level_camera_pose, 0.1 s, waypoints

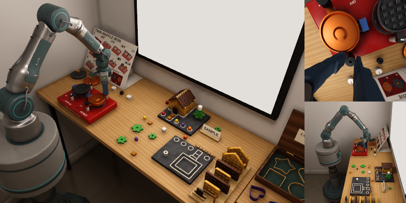R -278 1035 1378, -1 100 0, -18 0 98, 25. Base. Camera 1139, 0 63 77, 100 0 0
R430759595499600500482500598025 B500500500

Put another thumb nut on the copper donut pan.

R433759594499600499556501583011
